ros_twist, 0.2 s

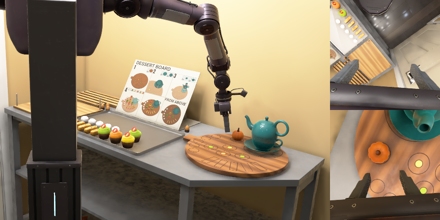R 276 -697 82, -5 -19 -98, -97 26 0, 61. L 511 188 592, 0 0 -100, 0 100 0, 110. Base. Camera -1384 -116 665, 94 -17 -29, -16 -99 5

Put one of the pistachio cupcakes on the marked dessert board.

right_twist: {linear: {x: 0.020, y: 0.240, z: 0.018}, angular: {x: 0.26, y: -0.03, z: 0.27}}
right_gripper: {position: 0.070}
left_twist: {linear: {x: 0.001, y: 0.003, z: -0.001}, angular: {x: 0.00, y: 0.00, z: 0.00}}
left_gripper: {position: 0.110}
cmd_vel: {linear: {x: 0.000, y: 0.000}, angular: {z: 0.00}}
